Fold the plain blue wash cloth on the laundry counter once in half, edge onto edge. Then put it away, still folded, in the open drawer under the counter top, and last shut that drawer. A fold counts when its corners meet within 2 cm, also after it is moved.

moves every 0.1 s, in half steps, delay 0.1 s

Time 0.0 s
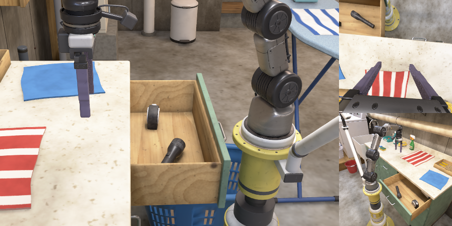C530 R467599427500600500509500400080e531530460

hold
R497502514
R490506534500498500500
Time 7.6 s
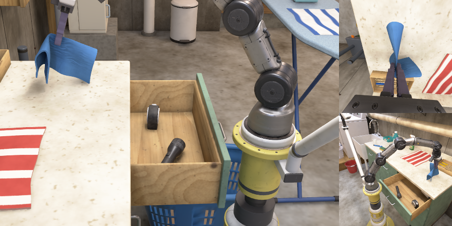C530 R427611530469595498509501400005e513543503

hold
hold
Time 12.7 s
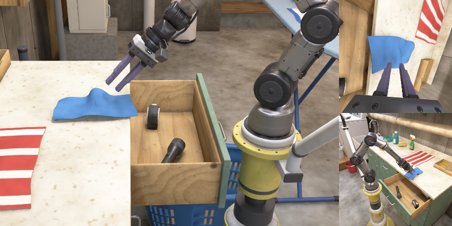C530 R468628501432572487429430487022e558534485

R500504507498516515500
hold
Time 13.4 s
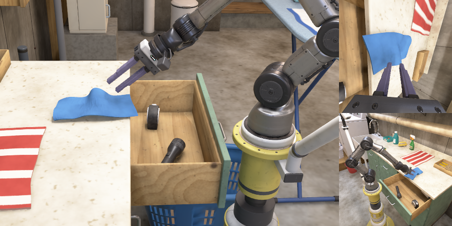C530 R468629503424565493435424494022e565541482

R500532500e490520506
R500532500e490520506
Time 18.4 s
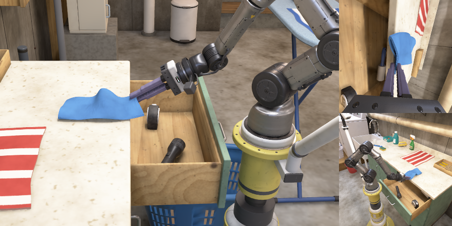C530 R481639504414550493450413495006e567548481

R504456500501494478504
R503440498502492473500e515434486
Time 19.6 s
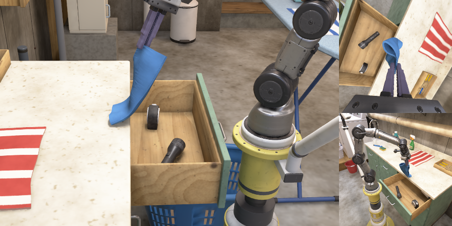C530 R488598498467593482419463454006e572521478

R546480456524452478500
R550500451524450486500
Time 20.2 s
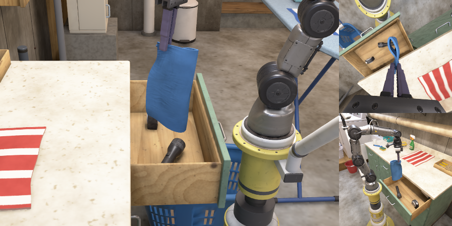C530 R503595483489599500453495412006e582522478

R497562455502452520500
R485568460498458524500
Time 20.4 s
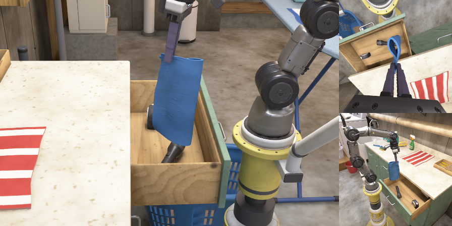C530 R505600478484599501471497404006e586523480

R479568468494466522500
R476566475492474519500
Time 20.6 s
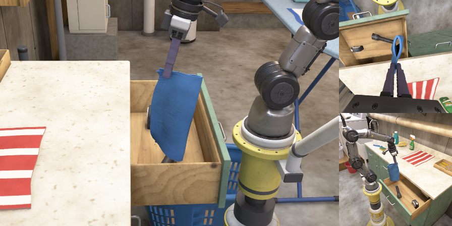C530 R503608473476597498488495401006e587524481

R476554484494482513500
R482540490496488509500
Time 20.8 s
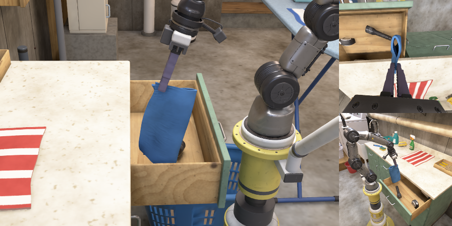C530 R500615470470595493499492400006e585524481

R491524496498492504500
R497508499
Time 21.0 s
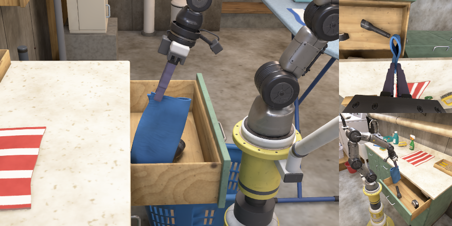C530 R498620469467594490504490401006e582525480

hold
hold
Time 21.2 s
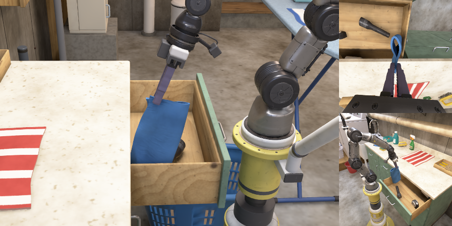C530 R498621469467594489505490401006e581525480

hold
hold
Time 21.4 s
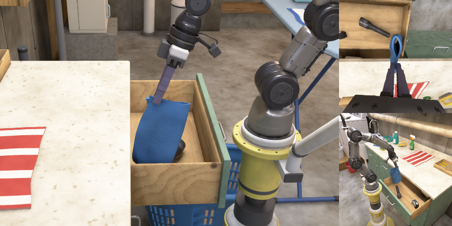C530 R498621469467594489505490401006e581525480

hold
R495520496498500501500
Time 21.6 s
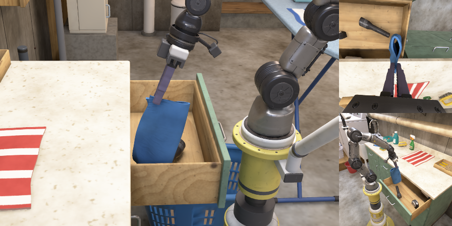C530 R498621469467594489505490401006e581525480

R488540496
R487550505496500500500
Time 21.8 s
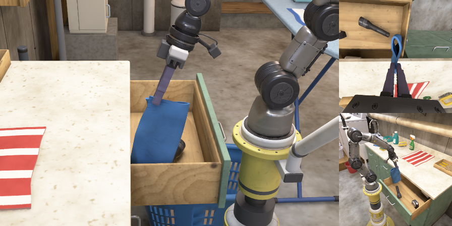C530 R497623469466593488505489401006e580525480

R486548520493498500500
R488538542490498499500
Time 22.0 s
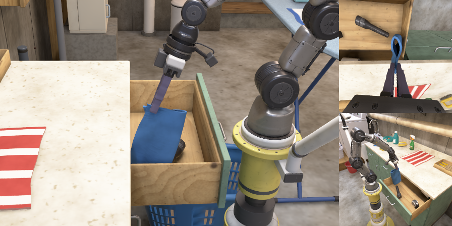C530 R496628469466593487505488401006e575525479

R491526559488498500500
R494518564488498500500
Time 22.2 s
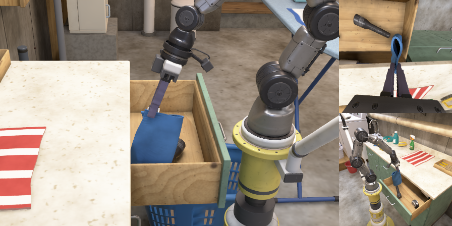C530 R495633473467593483506484401006e570527479

R494518564488498500500
R493522562487498498500
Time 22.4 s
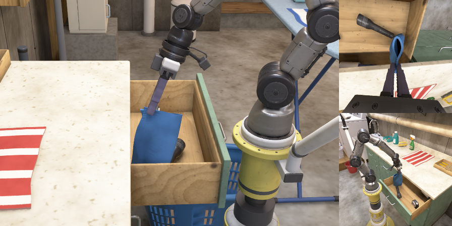C530 R494635481467592478506479402006e567528480

R493526562489498497500
R494530560489498497500
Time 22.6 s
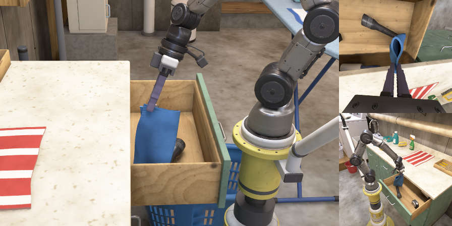C530 R493637488468591473507474404006e562530483

R493534558489498497500
R493534558489498497500
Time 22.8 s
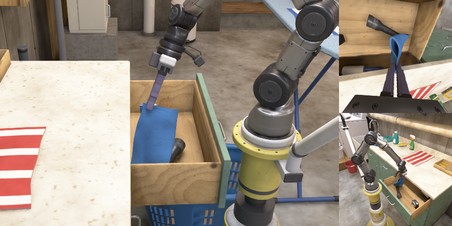C530 R493640494469590469507470405005e556532487

R493534558489498497500
R492536556489498497500
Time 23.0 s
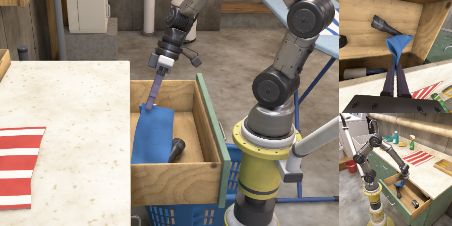C530 R492644501470588464508465407005e551535493

R490540553489498497500
R488546547492498498500
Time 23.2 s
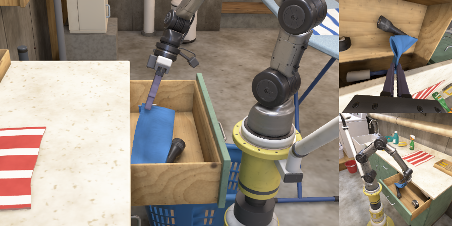C530 R491648507471587460508461408005e545539500

R485550541492498498500
R484552540492498498500
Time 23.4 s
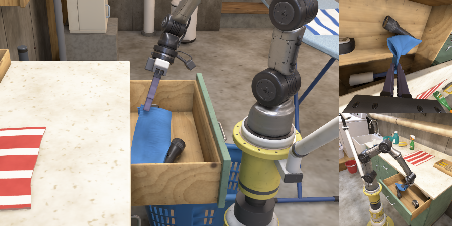C530 R490653512472586457509457410005e541543507

R486554539495498499500
R486556534495498499500
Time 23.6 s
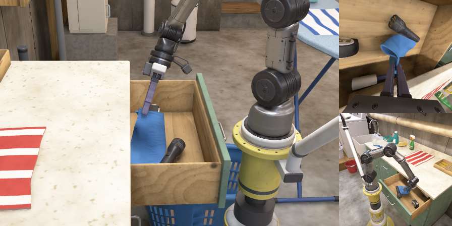C530 R488659517473584453509454412005e536548514

R486558532495500499500
R488560526497498499500
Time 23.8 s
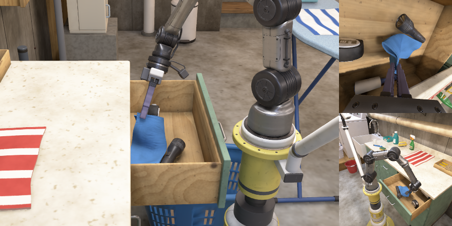C530 R486665521474583451510452413005e532554519

R489560521
R491552517498500501500
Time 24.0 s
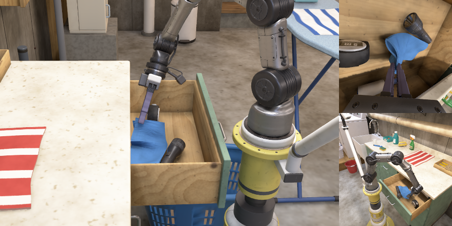C530 R485672524475583450510451414005e529560524

R492540514498500501500
R496522509
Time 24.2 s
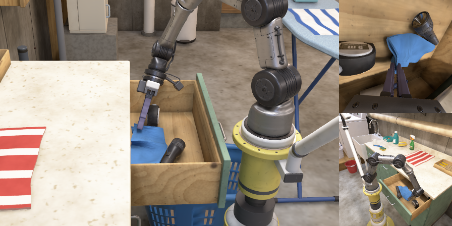C530 R484678526475582449510450414005e527565527

hold
hold
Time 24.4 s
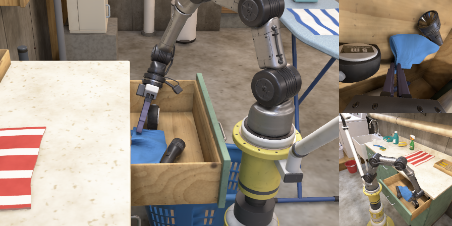C530 R483680527475582449511450414005e526568529

hold
R499496505499500498523
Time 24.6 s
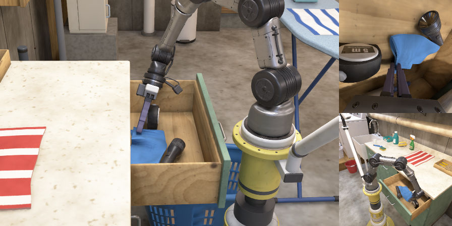C530 R483680527475582449511450414005e526568529

R498488513
R498472520
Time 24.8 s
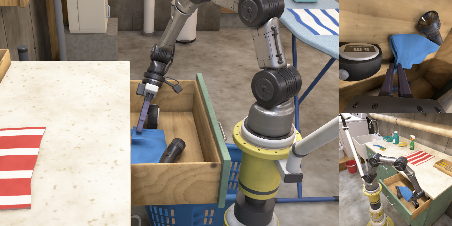C530 R483680528475582449510450414015e526568529

R498456524
R502446522503500498500
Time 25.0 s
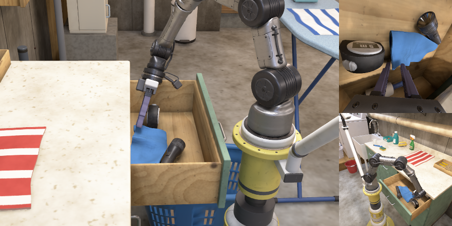C530 R483676530475582449510450414028e527566529

R513440513508502493500
R534436494517506485500
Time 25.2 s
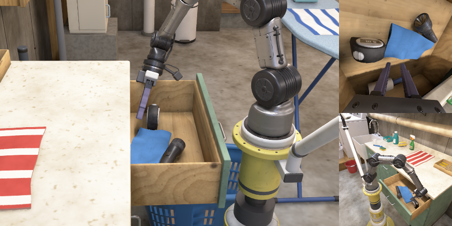C530 R484670532476584450510451413028e528563528

R555436474525510476500
R568438462529510471500
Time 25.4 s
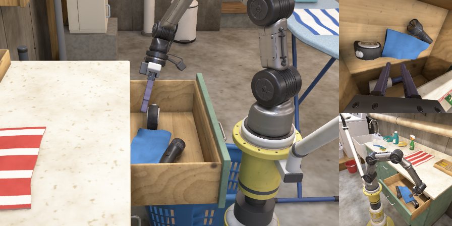C530 R488663531481589458504458410028e532555523

R574440456529508471500
R579444453531500477500
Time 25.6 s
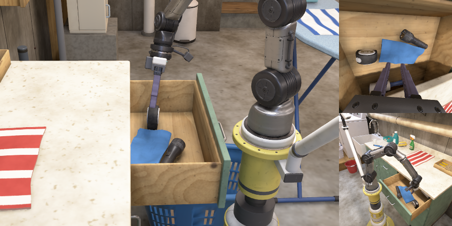C530 R496656526489594469496468405028e537545513

R580450450530490484500
R577456449528484492500
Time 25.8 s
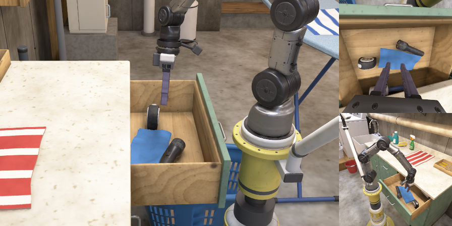C530 R505650521497598480495480402028e544538503

R572462452527480498500
R557472463521482499500
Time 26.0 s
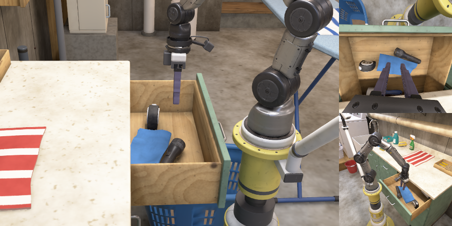C530 R513645515500600491501491400028e553533492

R538482475513488499500
R519492489
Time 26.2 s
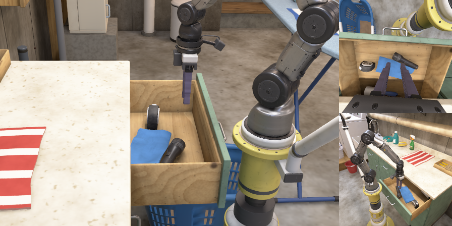C530 R519642512500600499507499400028e562530484

R505498497502498499500
hold
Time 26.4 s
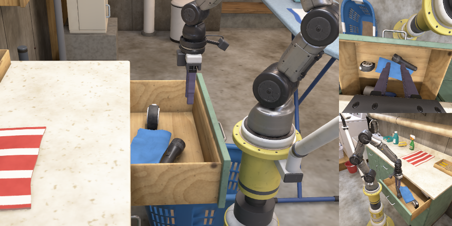C530 R520642511500600500509500400028e566530482

hold
R519500500499500498472
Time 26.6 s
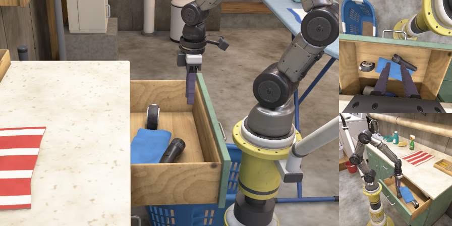C530 R520642511500600501509500400028e566530482

R539502502499500494500
R560504504501500490500
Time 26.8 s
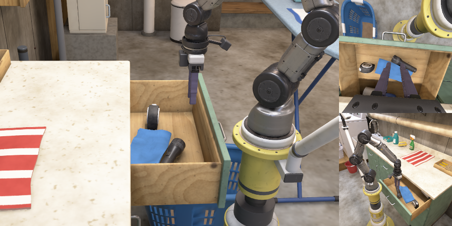C530 R523642511501600500509500400019e566530481

R576504503502500487500
R579506504502500487500
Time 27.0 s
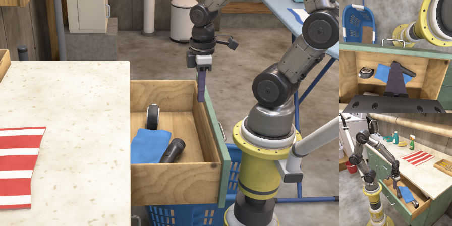C530 R530642511505600500509500400000e569529480

R572514504502500487500
R552530501501500490500
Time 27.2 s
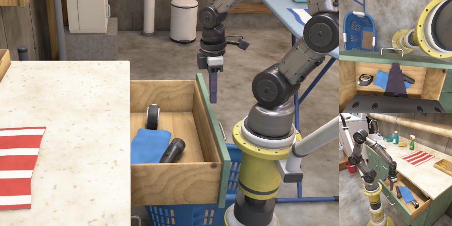C530 R539643512510600501509500400000e572529477

R532546502
R512554500
